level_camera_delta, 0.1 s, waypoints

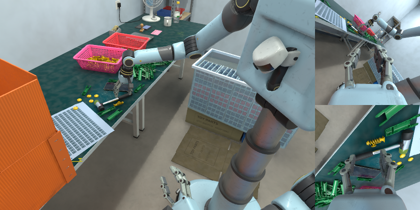R -165 691 925, -20 98 5, -90 -16 -41, 66. L 64 586 360, -34 0 94, 70 -67 25, 40. Camera 744, 3 64 77, 100 -5 0

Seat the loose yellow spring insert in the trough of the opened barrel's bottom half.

R483509465495479481500 L500500500500501500500
